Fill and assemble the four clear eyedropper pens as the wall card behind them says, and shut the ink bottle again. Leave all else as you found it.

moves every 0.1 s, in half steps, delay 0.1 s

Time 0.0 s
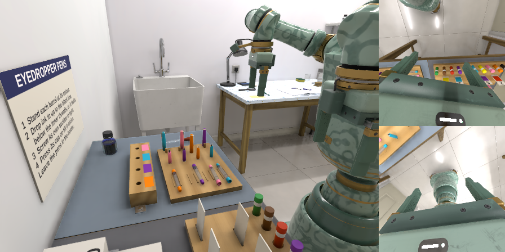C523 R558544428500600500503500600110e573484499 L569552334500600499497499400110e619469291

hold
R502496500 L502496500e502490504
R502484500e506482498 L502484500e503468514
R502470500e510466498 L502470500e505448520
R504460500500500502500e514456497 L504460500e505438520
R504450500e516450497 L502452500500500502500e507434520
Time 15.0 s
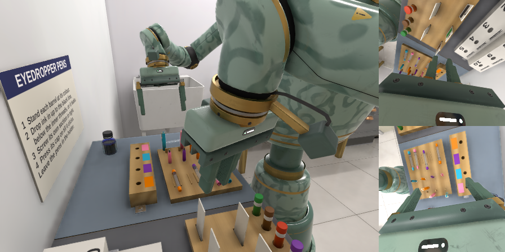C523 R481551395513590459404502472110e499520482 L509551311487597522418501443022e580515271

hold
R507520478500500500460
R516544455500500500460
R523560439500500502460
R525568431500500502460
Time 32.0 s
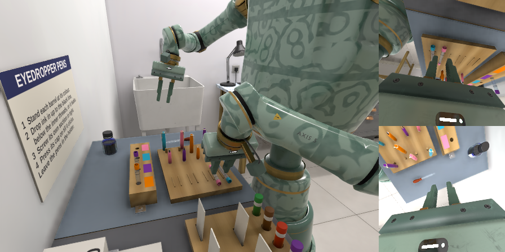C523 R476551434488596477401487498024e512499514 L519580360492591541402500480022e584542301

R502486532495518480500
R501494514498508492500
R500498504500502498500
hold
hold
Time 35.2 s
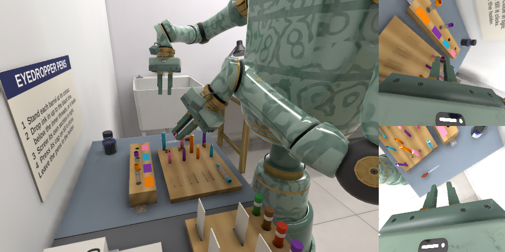C523 R477549440497597474400500510024e514495517 L485562378432572513457446572011e560543313

L409492558438530541500
L413492558436526539500
L413492556436522537500
L426496546443518529500
L448506534457512518500
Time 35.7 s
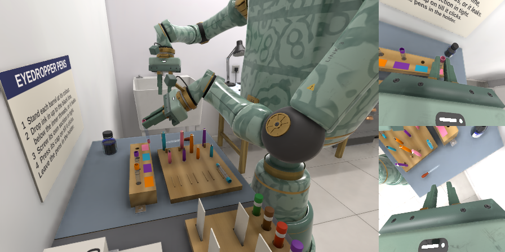C523 R477549440497597474400500510024e514495517 L462560393412547496490489599011e538535329

L471510519475506511500
L490506508
L498502500
hold
hold
hold
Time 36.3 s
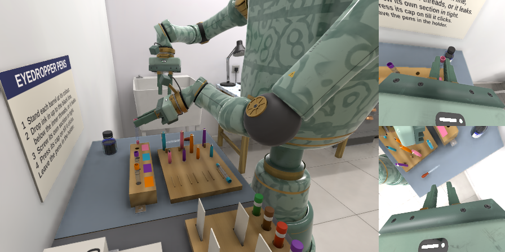C523 R477549440497597474400500510024e514495517 L458561396410542494493499600011e535533333

L500504496
L498510492
L498514494
L500514498
L502516500
L502516500
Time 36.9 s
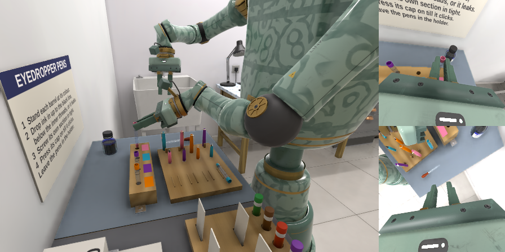C523 R477549440497597474400500510024e514495517 L457565395410542494493499600011e535533332

L500520500
L500524500
L502526500
L502524500
L502514500
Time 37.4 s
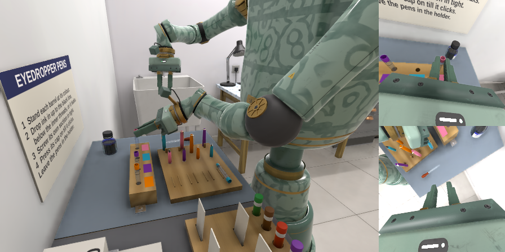C523 R477549440497597474400500510024e514495517 L457571394409542494493499600011e536534334

L502504500
hold
hold
L502500500500500498510
hold
L502498500500500500500
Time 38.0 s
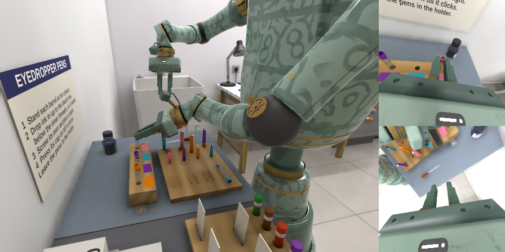C523 R477549440497597474400500510024e514495517 L457572395410542494493499600021e536534334

hold
L504498500
L522490499
L544484494506498496500
L561490481531492487500
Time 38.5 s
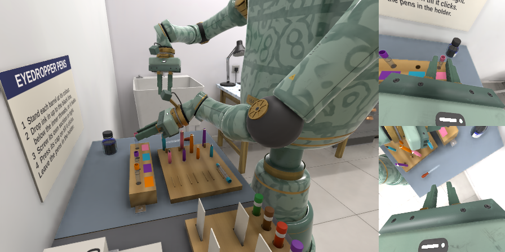C523 R477549440497597474400500510024e514495517 L460571395410542494493499600021e537534333

L572500467555486477500e553526439
L574506460566480469500e563524435
L578508458568474465500e573524439
L578508458564472461500
L578508458562468459500
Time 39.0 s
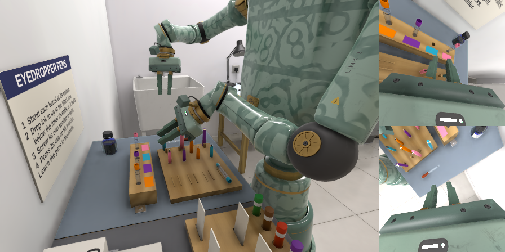C523 R477549440497597474400500510024e514495517 L481571385424564508470454583021e557542315

L578506458558466459500
L580506456554464457500
L580506456550460452500
L582508458546458450500
L582506458543458448500
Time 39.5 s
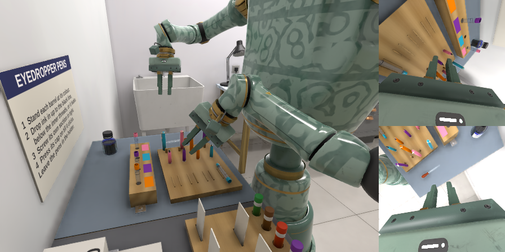C523 R477549440497597474400500510024e514495517 L501572375446581523430441541021e574544307

L582506458539456446500
L582508458535454444500
L576512462529454441500
L549526476523460447500
R500500500 L522540491516468457500
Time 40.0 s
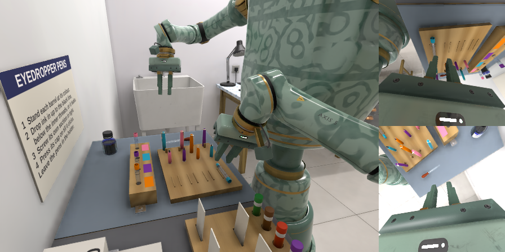C523 R477549440497597474400500510024e514495517 L524575363480590538402484485021e590540298

L506530498507482476500
L500510500502494492500
hold
hold
hold
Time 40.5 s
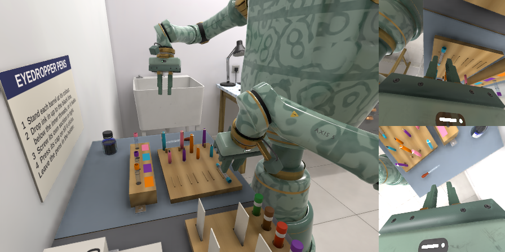C523 R477549440497597474400500510024e514495517 L526580363489591541404500473021e590540298

L500518502
L500534502
L500536502
L500530500
L500518498
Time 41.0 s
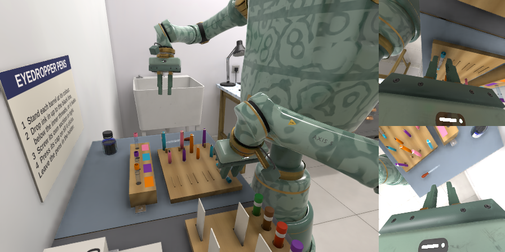C523 R477549440497597474400500510024e514495517 L526586363489591541404500473021e591541300

hold
hold
L502500500
L502500500500500500479
hold
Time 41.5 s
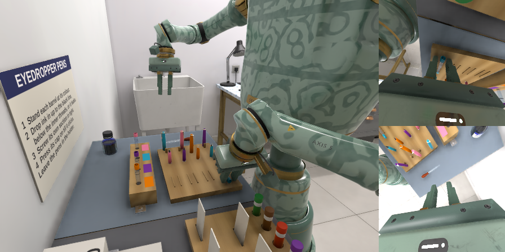C523 R477549440497597474400500510024e514495517 L526588363489591541404500473011e592541300

hold
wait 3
L500496500
L500474500498502504500
L496450498496506508500
L480440495485518525500
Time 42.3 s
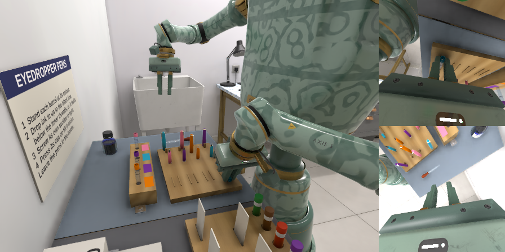C523 R477549440497597474400500510024e514495517 L525584363487591540403498475011e590540299

L460440490474532543500
L431454483466538550500
L405472477462538550500e452502504
L393480477456538550500e444502507
L397480481452538548500e440498507
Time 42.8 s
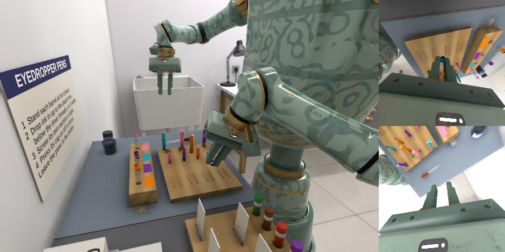C523 R477549440497597474400500510024e514495517 L508572359461589522410457512011e578540298

L402478493448536544500e435498513
L408478506444534539500e431498523
L413478522442532535500e428500537
L418478536438530533500
L427478553434528531500
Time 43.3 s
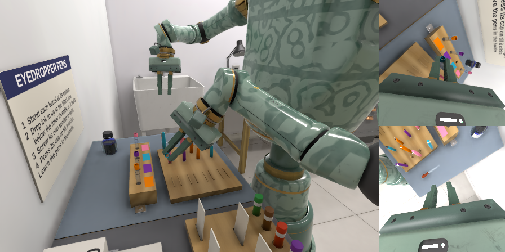C523 R477549439497597474400500510024e514495517 L482567360433574496442450564011e559540307

L433476565433526527500
L436476571433520523500
L440478571435516519500
L457488556447512513500
L474502535466508508500
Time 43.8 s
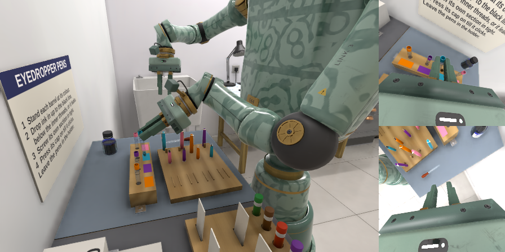C523 R477549440497597474400500510024e514495516 L464560377416548473465491593011e540536328

L489506517484504503500
hold
hold
hold
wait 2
L500506498
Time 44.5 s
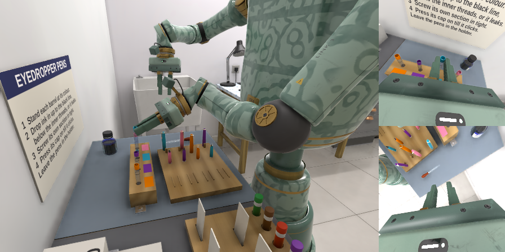C523 R477549440497597474400500510024e514495517 L461561380415543470467501595011e538535331

L500512498
L500516500
L500516500
L500516500
L502516500
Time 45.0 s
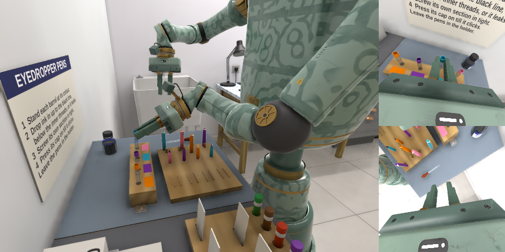C523 R477549440497597474400500510024e514495517 L461565380415542470467501595011e539535331

L502518500
L500522500
L500526502
L502524500
L502514500
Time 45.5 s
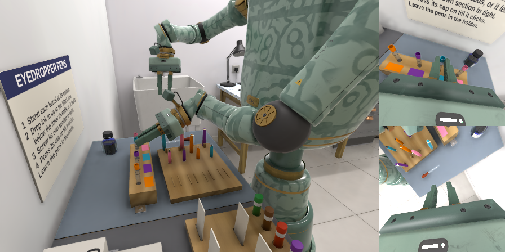C523 R477549440497597474400500510024e514495517 L461571380415542470467501594011e539536333

hold
hold
R500500500500500500522 L502500498500500500513
hold
hold
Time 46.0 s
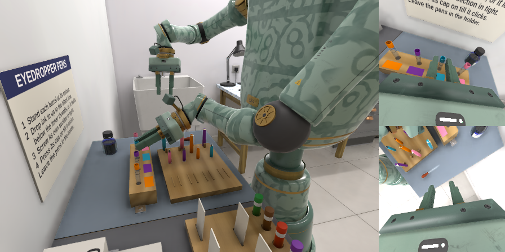C523 R477549440497597474400500510046e514495517 L461572380414542470467500595024e539536333

L500498500
R498500498500506498500 L504496502
R481506485502532492500 L522490505
R460514468505564484500 L540484504500506500500e513508477
R446520455507586478500 L547486484500526500500
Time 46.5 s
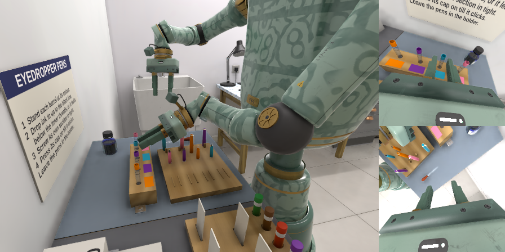C523 R472551436498597477406506534046e509499512 L466570381414542472469500595024e541537331

R438520451507596478500 L550494464502546502500
R436520449507600480500 L552498454502556504500
R436520451509602482500 L554498453500556506500
R434522453509604484500 L556498453500556506500
R434522453509604486500 L556498455502554508500
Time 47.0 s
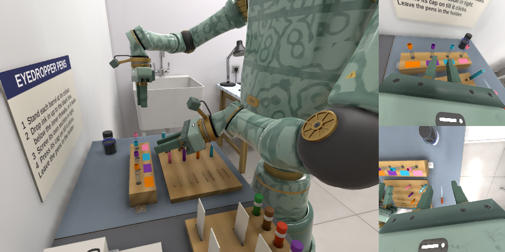C523 R454557423499599486475513596046e494504491 L480569370409539516517500599024e544524294

R436522451509606488500 L550498458502548508500
R436520451508604490500 L540498468502538508500
R434520453508604492500 L523500483502522504500
R436522455510604496500 L508500494
R450528466510596498500
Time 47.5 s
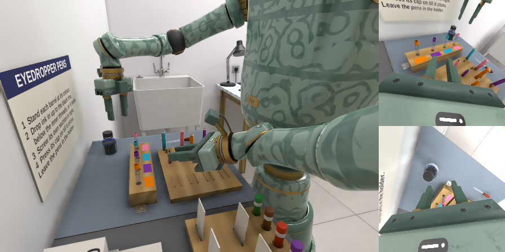C523 R437564409500600496568502573046e484503466 L489569363415534541543500590024e549513280

R467530476508580500500
R483520487504546502500
R494506498500516502500
hold
hold
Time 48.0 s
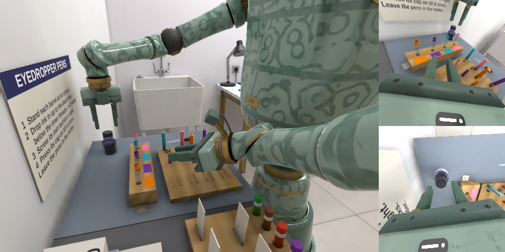C523 R432568406500600500591500542046e483503457 L489569363415534541543500590024e549513280

hold
hold
R500516498
R498532498
R498536500
R498530500
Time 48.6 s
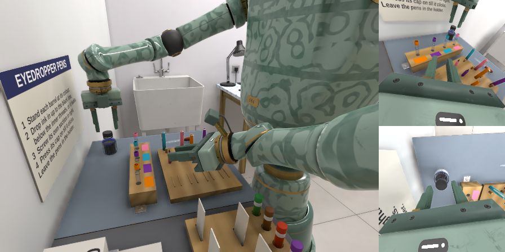C523 R431572406500600500591500542046e483506455 L489569363415534541543500590024e549513280

R500516500
hold
hold
hold
R502500500500500500460 L500500500500500500540
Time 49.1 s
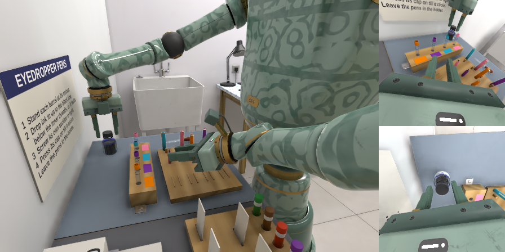C523 R431576406500600500591500542046e484506454 L489569363415534541543500590024e549513280

R502500500500500500460 L500500500500500500540
R500500500500500500460 L500498500500500500527
hold
L502500500
hold
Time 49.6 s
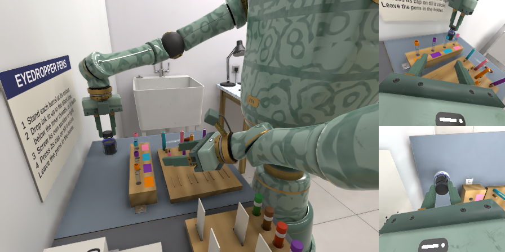C523 R431576406500600500591500542029e484506454 L489569363415534541543499590069e549513280

R500494500 L498500502
R500472500 L484504507e481498511
R500448500500498500500 L469510515
R500428502500494500500 L463514520
R502418500500488500500 L465516520
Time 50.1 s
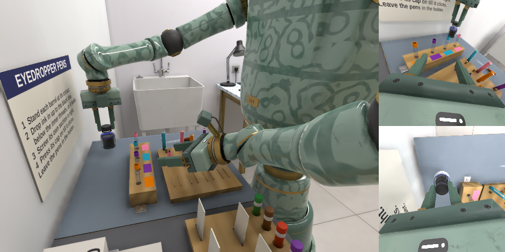C523 R431566406500600500590500544029e482503457 L483571365415534541543499590069e544514284

R506408496500480500500 L467514516498500502500
R517408487500474498500 L473510515
R544436466500472498500 L484506509
R569472445500472500500
R581492436500472500500
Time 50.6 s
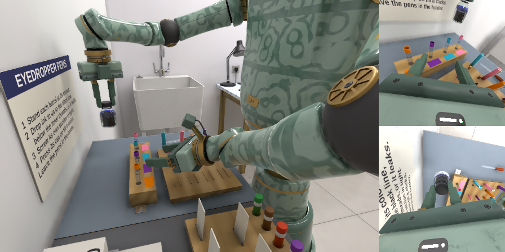C523 R440548399499600500577501564029e480496460 L477574368415534540543501590069e540516288

R585498434500472498500
R585500434500474498500e503514470
R583500436500474500500
R583498436500474500500
R583498436500474498500
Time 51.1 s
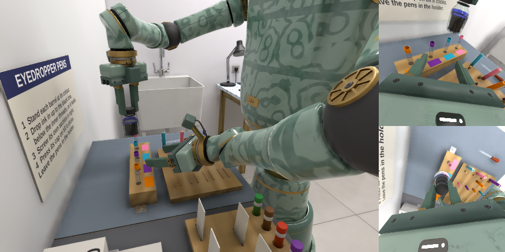C523 R463548382499600500559500581029e480499452 L477573368415534540543501590069e540516288

R583498434500474498500
R579506438500474500500e511514446
R558534457500474500500
R531562477500476500500
R510566492498480500500
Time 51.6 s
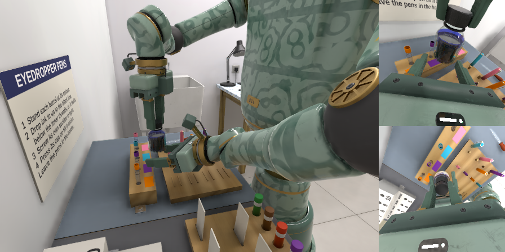C523 R480555368500600501537500593029e484505440 L477573368415534540543501590069e540516288

R504554498498484500500
R500530502500492500500
hold
hold
hold
